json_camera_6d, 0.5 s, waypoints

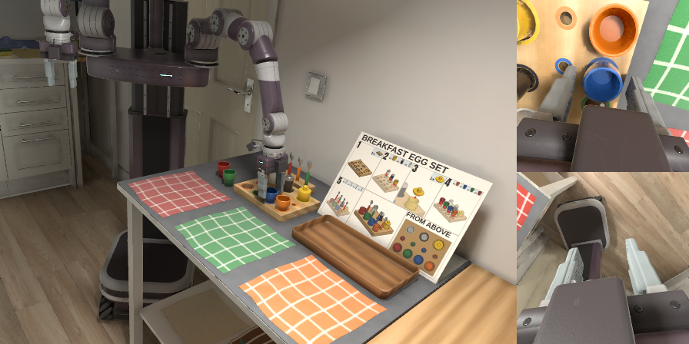R -607 -278 1300, -11 90 42, -99 -7 -10, 55. L 40 62 1349, -5 94 34, -75 19 -63, 64. Base. Camera 1474, 11 -90 -42
{"right": {"position": [-0.607, -0.278, 1.300], "rotation": [0.059, 0.425, -0.903, -0.993, -0.071, -0.098], "gripper": 0.055}, "left": {"position": [0.040, 0.062, 1.349], "rotation": [0.657, 0.288, -0.697, -0.752, 0.194, -0.630], "gripper": 0.064}, "base": [0.000, 0.000, 0.000]}

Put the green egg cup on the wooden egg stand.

{"right": {"position": [-0.607, -0.278, 1.300], "rotation": [0.061, 0.415, -0.908, -0.993, -0.069, -0.099], "gripper": 0.055}, "left": {"position": [0.036, 0.027, 1.342], "rotation": [0.660, 0.289, -0.693, -0.750, 0.200, -0.631], "gripper": 0.064}, "base": [0.000, 0.000, 0.000]}
